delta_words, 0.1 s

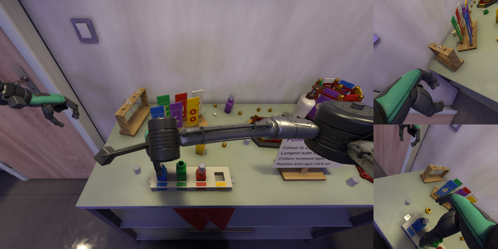R -89 387 260, -1 100 2, -33 -2 94, 96, tips 22 -8 124, 24 106 124, 6 107 125, -10 40 72, -22 38 65. L -459 393 429, 0 100 1, -50 1 -86, 38, tips 15 -20 125, 23 -74 125, 6 -73 125, -10 -40 66, -21 -39 60. Base. Head 0 40. Camera 1360, 0 70 71, 100 0 0

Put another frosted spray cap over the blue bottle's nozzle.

R left 2 away 1 close 1t493501500i500497501m500496500r500500495l501501496 L right 0 tipaway 0 close 1t500500500i500500500m500500501r500500500l500500500 B500500500
